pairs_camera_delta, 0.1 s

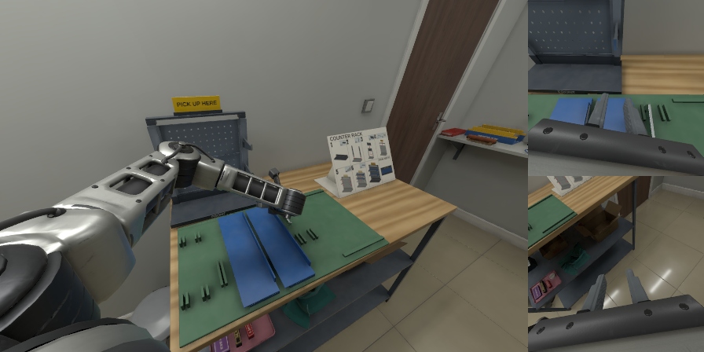R 524 353 172, 13 22 97, 99 9 -15, 35. L 0 82 653, -35 6 93, 94 3 35, 28. Base. Head 35 30. Camera 517, 0 -87 -50

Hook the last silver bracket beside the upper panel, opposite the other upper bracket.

R: position x=+0 y=+0 z=+0 rotation rx=+0.0 ry=+0.0 rz=+0.0 | L: position x=+52 y=+18 z=+3 rotation rx=-1.5 ry=+0.3 rz=-8.5 | base forward=+0 left=+0 turn_left=+0.0 | head pan=-0.1 tilt=+0.0
